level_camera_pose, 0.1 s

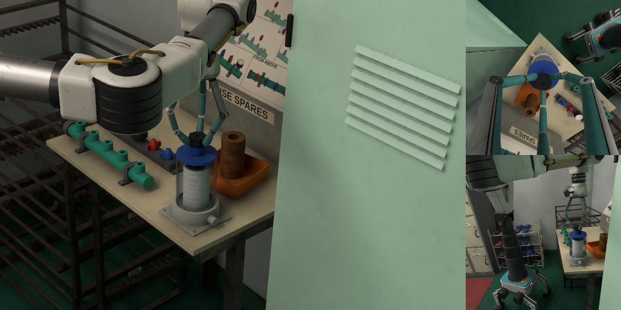R -38 757 1358, 0 100 0, -80 0 60, 30, tips 0 -21 198, 18 10 199, -19 10 199. Base. Camera 951, 2 50 86, 100 -5 0
R491689590500600500420500560030t500500500i500500500m500500500 B500500500

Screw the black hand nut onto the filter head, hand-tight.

R491689590500600500465500594015t500522493i469488488m529481487
